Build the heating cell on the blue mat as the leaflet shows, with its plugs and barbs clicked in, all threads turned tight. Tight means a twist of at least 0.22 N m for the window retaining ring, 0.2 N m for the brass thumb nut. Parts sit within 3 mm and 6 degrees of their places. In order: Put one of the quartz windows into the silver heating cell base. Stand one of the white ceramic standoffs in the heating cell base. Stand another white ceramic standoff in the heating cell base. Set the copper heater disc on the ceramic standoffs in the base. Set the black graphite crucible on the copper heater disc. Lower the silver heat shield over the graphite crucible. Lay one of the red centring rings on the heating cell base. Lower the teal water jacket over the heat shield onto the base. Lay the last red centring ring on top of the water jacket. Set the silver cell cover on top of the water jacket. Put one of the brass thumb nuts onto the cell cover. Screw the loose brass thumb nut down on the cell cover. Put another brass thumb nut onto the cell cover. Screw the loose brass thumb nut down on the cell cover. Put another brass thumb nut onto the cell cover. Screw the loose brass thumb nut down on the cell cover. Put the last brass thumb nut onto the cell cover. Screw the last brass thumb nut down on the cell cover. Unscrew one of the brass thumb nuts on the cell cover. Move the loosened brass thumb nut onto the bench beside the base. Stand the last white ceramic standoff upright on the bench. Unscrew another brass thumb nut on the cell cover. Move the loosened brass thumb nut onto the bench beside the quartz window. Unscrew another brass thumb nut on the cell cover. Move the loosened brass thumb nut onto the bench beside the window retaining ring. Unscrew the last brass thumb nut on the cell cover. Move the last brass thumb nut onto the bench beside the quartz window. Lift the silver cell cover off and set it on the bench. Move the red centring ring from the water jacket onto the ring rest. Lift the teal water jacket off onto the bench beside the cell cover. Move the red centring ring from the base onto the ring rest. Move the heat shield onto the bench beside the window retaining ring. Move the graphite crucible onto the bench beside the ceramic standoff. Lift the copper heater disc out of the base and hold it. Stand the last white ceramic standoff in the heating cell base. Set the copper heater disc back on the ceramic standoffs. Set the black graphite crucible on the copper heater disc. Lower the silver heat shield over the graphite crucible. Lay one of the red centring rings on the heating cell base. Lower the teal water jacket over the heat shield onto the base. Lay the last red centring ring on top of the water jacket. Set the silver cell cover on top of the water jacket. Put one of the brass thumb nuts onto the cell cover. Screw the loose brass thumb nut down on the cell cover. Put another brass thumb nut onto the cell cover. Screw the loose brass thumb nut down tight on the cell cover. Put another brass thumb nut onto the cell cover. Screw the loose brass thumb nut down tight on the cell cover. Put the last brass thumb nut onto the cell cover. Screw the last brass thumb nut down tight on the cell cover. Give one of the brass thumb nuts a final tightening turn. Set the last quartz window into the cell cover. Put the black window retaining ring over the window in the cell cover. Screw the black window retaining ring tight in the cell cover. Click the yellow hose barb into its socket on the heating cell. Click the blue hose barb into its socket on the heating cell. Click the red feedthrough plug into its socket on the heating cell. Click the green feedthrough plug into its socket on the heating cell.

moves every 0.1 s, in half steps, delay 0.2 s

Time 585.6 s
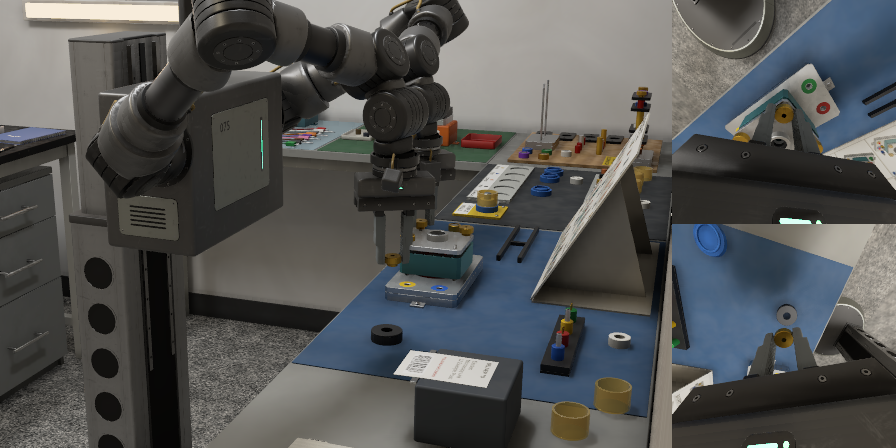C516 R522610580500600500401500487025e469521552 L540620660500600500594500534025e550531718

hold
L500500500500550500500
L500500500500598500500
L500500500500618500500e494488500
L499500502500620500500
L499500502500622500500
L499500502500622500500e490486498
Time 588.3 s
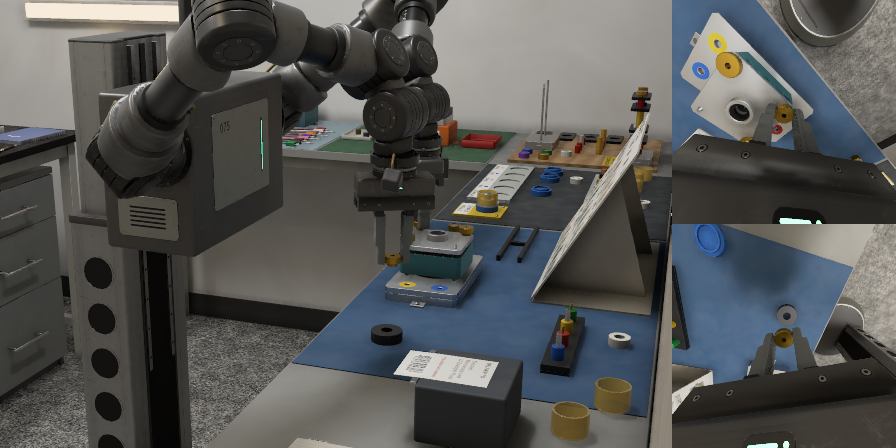C516 R522611580500600500401500487025e469521552 L540620660500600500501500600024e540517715

hold
L502498501500488500500
L499500502500446500500
L499500502500404500500
L500500500500380500500e509510504
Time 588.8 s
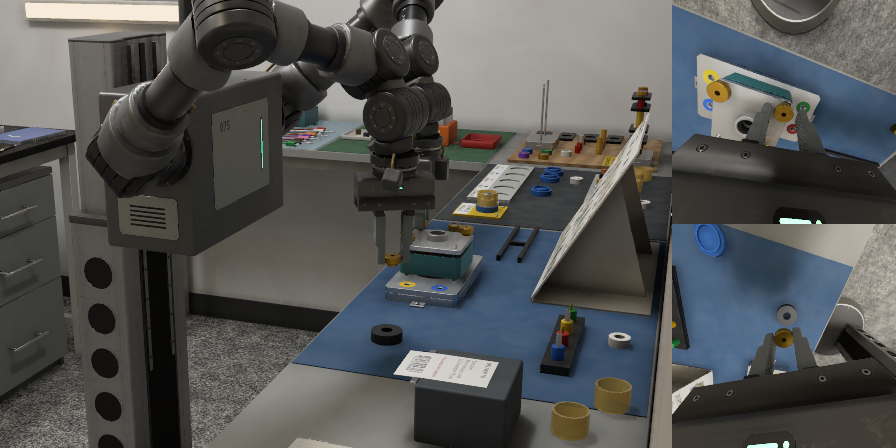C516 R522611580500600500401500487025e469521552 L540620660500600500517500599034e540517715

L500500500500378500500
L499500502501376498500
L498500499500376500500
L500500500500376500500e507510503
L500500500500378500500
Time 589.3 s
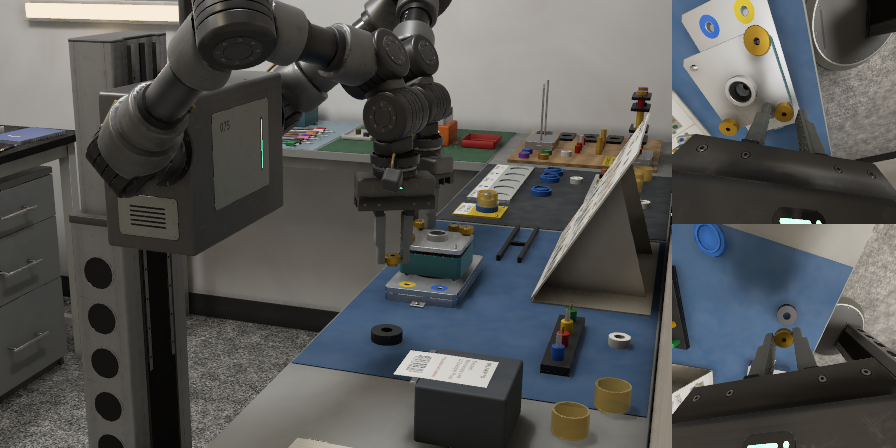C516 R522611580500600500401500487025e469521552 L540620660500600500422500562034e543520716

L497500501500378500500
L498500499500376500500e509510504
L500500500500378500500
L500500500500378500500
L500500500500378500500e508510501
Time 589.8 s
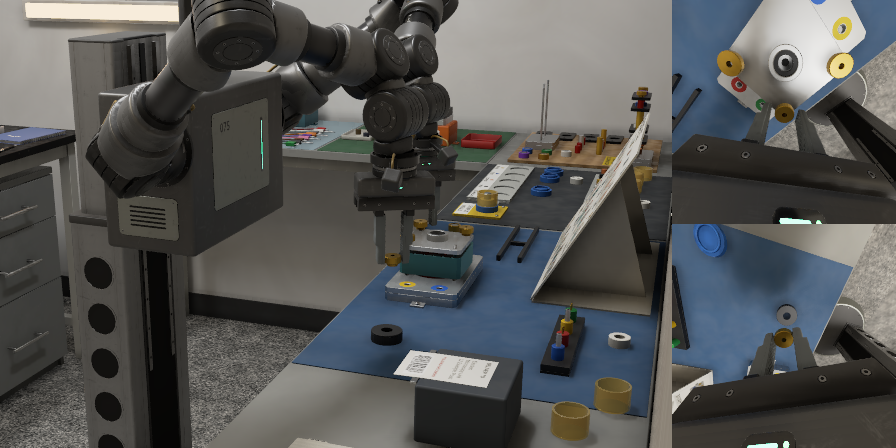C516 R522610580500600500401500487025e469521552 L540620660500600500410500457034e545523717

L500500500500378500500
L498500499500378500500
L498500499500378500500e506512500
L500500500500378500500
L500498500500376500500
